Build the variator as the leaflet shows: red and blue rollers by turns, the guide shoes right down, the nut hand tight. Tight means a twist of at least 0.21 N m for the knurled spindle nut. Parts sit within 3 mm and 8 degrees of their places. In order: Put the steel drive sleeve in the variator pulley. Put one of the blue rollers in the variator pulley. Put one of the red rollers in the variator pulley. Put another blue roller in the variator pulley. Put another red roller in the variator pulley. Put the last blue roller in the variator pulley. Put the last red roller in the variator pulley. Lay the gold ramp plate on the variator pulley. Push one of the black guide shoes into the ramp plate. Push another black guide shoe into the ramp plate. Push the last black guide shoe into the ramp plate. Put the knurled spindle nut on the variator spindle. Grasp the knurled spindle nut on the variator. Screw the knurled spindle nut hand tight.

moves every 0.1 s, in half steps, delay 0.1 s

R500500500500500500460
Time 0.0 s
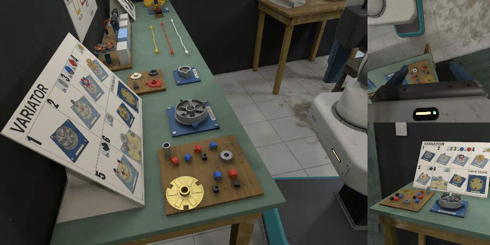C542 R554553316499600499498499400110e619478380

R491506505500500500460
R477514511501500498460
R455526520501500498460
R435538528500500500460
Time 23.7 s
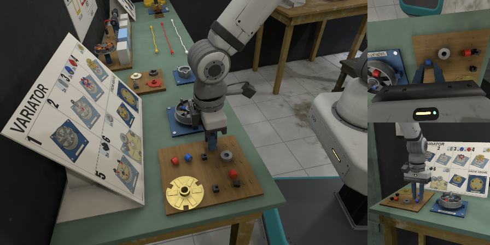C542 R508610354500600500520500402019e575490371

hold
hold
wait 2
R500484504500498500500
R498468513500494500500
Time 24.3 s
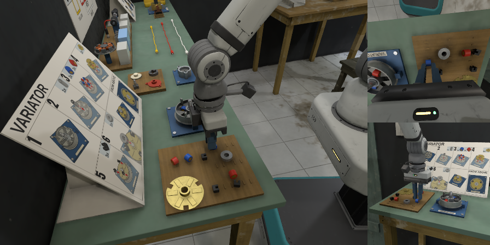C542 R508610354500600500520500402013e575490371

R491460538500484500500
R483460563500476500500
R479458579500470500500
R479456583500466500500
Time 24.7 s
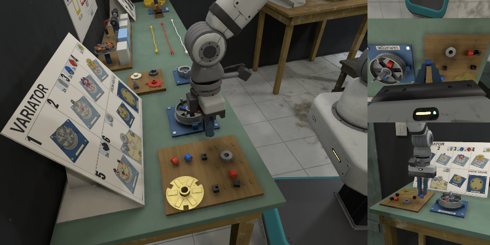C542 R506603362500600499530499405013e579488375

R480456586500466500500
R478460587500466500500
R478472585502466501500
R482492578502470501500
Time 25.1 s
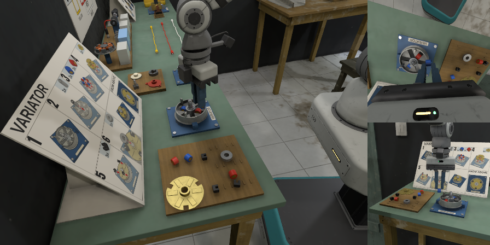C542 R502594381500600499554499416013e581487382

R489526550502480501500
R494554522
R498556504500498500500
R500542500
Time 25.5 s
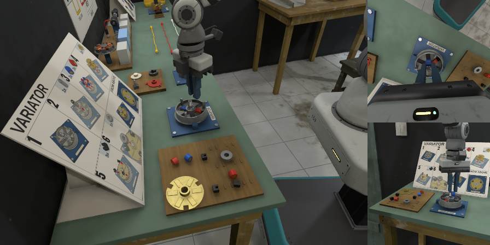C542 R499598392500600500566500425013e576489386

R502526501500500500500
R501514498
R501506498
hold
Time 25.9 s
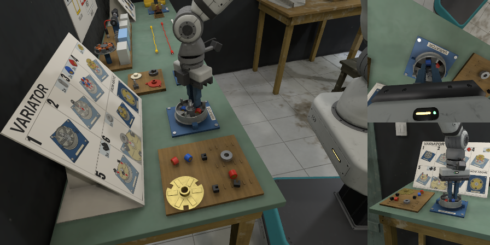C542 R499604392500600500566500425013e573491387

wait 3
R500500500500500500510
R500500500500500500506
hold
hold
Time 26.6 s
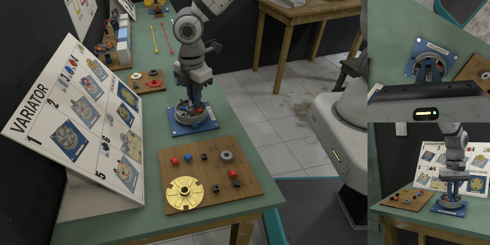C542 R499605392500600500566500425014e573491387

R500490500
R500472500
R502448496
R504426493500502500500
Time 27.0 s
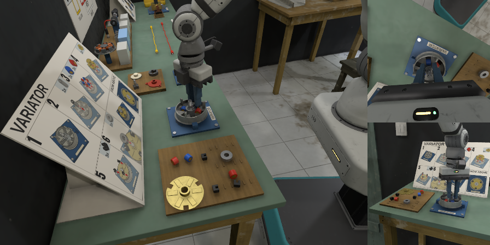C542 R499602392500600500566500425019e574490387

R510428471500508500500
R523454440500516500500
R530484415500520500500
R534510408500522500500
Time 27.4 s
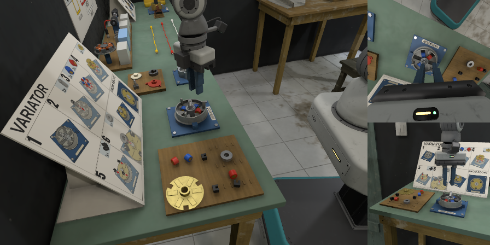C542 R501589385500600500561500421019e583486384

R534524408500522500500
R534528408500524500500
R534528408500524500500
R534526408498522499500
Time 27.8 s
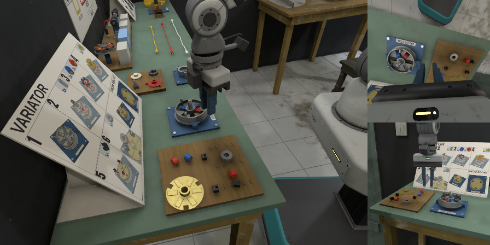C542 R508593365500600500547501412019e586485377

R534528408498522499500
R536528408500524500500
R533528414500522500500
R527528426498518499500
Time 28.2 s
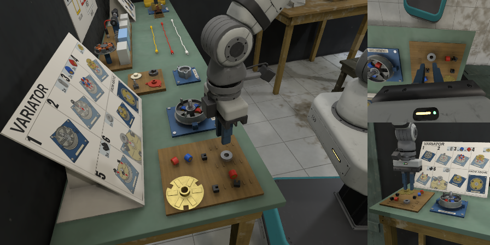C542 R516599345500600501531501405019e586485370

R519526447498512499500
R511524468498508499500
R506516483
R503508495
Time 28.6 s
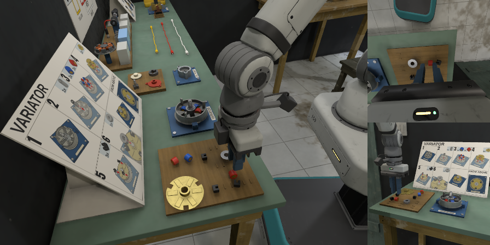C542 R520605333500600500521500402019e584487364

hold
R499500502500500500500
hold
hold
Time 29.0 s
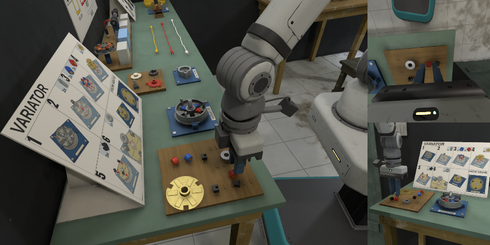C542 R520606332500600500520500402019e584488364

hold
R500512500500502500500
R500522500
R498522499500502500500
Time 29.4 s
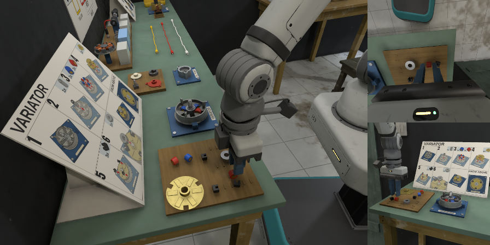C542 R520607332500600500519500402019e583488363

R500516500
hold
R500502500
hold
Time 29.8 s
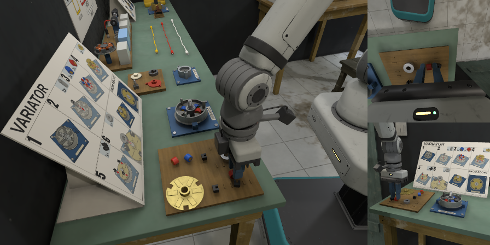C542 R520610332500600500519500402019e581489362

R500500500500500500481
hold
hold
hold
hold
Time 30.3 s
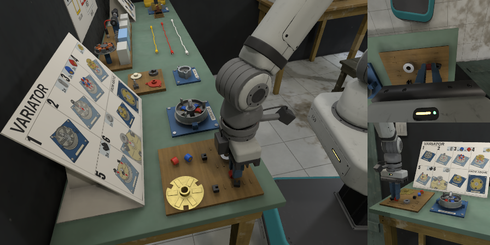C542 R520610332500600500519500402013e581489362

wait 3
R498480504
R493460510500498500500
R483444530500490500500
R472442553500484500500
